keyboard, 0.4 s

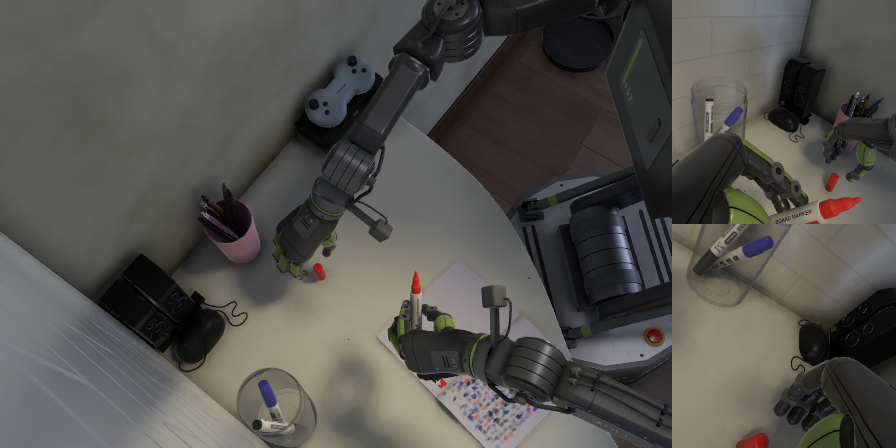R -154 1185 444, 0 100 2, -80 1 -60, 36, tips 15 21 124, 21 72 126, 4 72 125, -12 73 122, -27 75 110. L 8 1070 313, -21 70 69, 95 -2 31, 10, tips 12 -28 125, 28 -51 125, 9 -56 125, -10 -38 58, -21 -41 53. Camera 1259, -9 91 39, 100 10 0

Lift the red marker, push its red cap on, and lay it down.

R> d1 f5 L> x10
